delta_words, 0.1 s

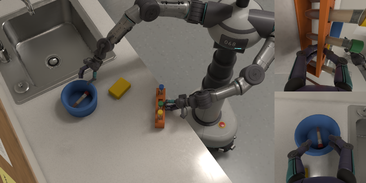R -235 1267 818, -54 64 -55, -71 1 70, 33, tips 0 -23 96, 8 22 97, -8 22 97. L 95 1342 731, -91 41 7, -40 -91 3, 5, tips 0 10 95, 8 -6 96, -8 -6 96. Camera 1387, -1 86 51, 100 1 0

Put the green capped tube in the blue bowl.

R right 30 up 19 near 4 tipaway 4 ccw 3 tipright 2 close 1t500499500i500500500m500500500 L down 1 tipaway 0 close 5t500478487i500522485m500522485
